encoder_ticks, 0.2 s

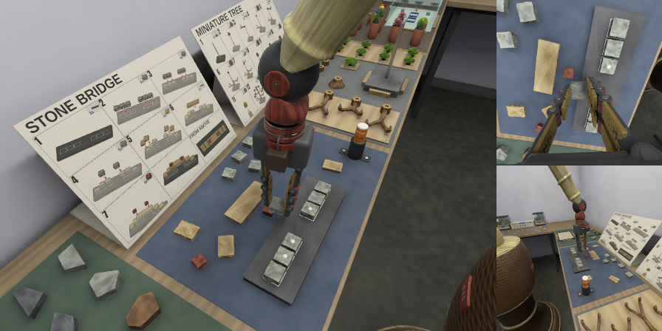R joints -2 17 39 95 -1 28 -99, 554 16 77, 2 -1 -100, -98 -21 -2, 29. Torso joints 265. Base. Camera 397 365 545, 39 -60 -70, -86 -51 -4
2027,2247,2489,3125,2040,2366,916,29,265,0,0,2048

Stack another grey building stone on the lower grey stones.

1971,2217,2504,3164,2043,2348,1044,23,265,0,0,2048
